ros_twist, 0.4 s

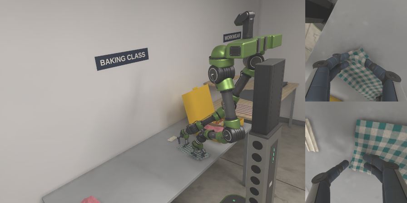R 549 101 33, 29 6 -95, -95 -10 -30, 34, tips 0 -26 146, 12 24 147, -12 25 147. L 324 151 31, 5 -20 -98, 77 63 -9, 34, tips 0 27 145, 12 -25 147, -12 -24 147. Base. Camera -569 1332 1040, 73 -61 -32, -66 -74 -10

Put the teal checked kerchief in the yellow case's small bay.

right_twist: {linear: {x: 0.007, y: 0.036, z: 0.016}, angular: {x: 0.00, y: 0.00, z: 0.00}}
right_gripper: {position: 0.034}
right_thumb: {thumb_x: 0.000, thumb_y: 0.000, thumb_z: 0.000}
right_index: {index_x: 0.000, index_y: 0.000, index_z: 0.000}
right_middle: {middle_x: 0.000, middle_y: 0.000, middle_z: 0.000}
left_twist: {linear: {x: 0.008, y: 0.036, z: 0.015}, angular: {x: 0.00, y: 0.00, z: 0.00}}
left_gripper: {position: 0.035}
left_thumb: {thumb_x: 0.000, thumb_y: 0.000, thumb_z: 0.000}
left_index: {index_x: 0.000, index_y: 0.000, index_z: 0.000}
left_middle: {middle_x: 0.000, middle_y: 0.003, middle_z: -0.001}
cmd_vel: {linear: {x: 0.000, y: 0.000}, angular: {z: 0.000}}
